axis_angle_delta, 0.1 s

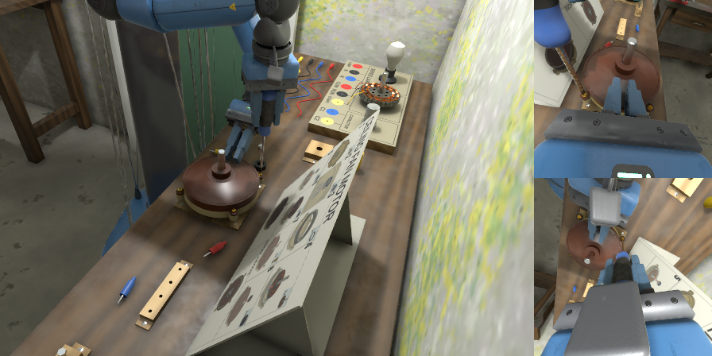R 412 136 994, 0 0 -100, 16 99 0, 30. L 371 86 883, 62 -61 -49, -70 -71 0, 13. Base. Camera 997 -141 1395, -68 34 -65, 39 92 8

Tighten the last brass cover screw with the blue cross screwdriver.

right position: 0.1 0.0 0.1; rotation: -0.03 -0.47 0.88 0.2; gripper: 0.0
left position: -0.1 -0.1 -0.4; rotation: 0.50 0.85 -0.16 0.6
base: 0.0 0.0 0.0
